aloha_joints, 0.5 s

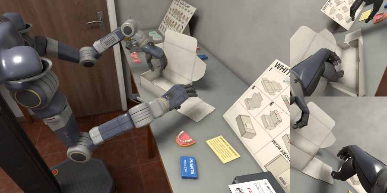R joints 30 16 6 107 51 -58 -42, 556 -339 113, 70 9 -71, 70 8 71, 56, tips 15 12 124, 21 82 125, 4 82 125, -12 83 122, -28 85 110. L joints -7 64 -33 67 37 -79 -8, 602 -88 120, 11 -2 -99, -64 76 -8, 26, tips 15 -26 124, 21 -67 125, 4 -67 125, -12 -68 122, -28 -70 109. Torso joints 534. Base. Camera 123 -757 598, 40 67 -62, 84 -54 -3
[-0.118, 1.120, -0.580, 1.167, 0.641, -1.385, -0.141, 0.27, 0.015, -0.026, 0.124, 0.021, -0.067, 0.125, 0.004, -0.067, 0.125, -0.012, -0.068, 0.122, -0.028, -0.070, 0.109, 0.515, 0.275, 0.097, 1.874, 0.890, -1.006, -0.740, 0.58, 0.015, 0.012, 0.124, 0.021, 0.082, 0.125, 0.004, 0.082, 0.125, -0.012, 0.083, 0.122, -0.028, 0.085, 0.110, 0.534, 0.000, 0.000, 0.000]

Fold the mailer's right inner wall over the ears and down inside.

[-0.233, 1.089, -0.632, 1.356, 0.218, -1.616, 0.555, 0.30, 0.015, -0.025, 0.124, 0.021, -0.068, 0.125, 0.004, -0.068, 0.125, -0.012, -0.069, 0.122, -0.028, -0.071, 0.109, 0.515, 0.275, 0.097, 1.873, 0.891, -1.004, -0.741, 0.58, 0.015, 0.012, 0.124, 0.021, 0.082, 0.125, 0.004, 0.082, 0.125, -0.012, 0.082, 0.122, -0.027, 0.084, 0.110, 0.534, 0.000, 0.000, 0.000]
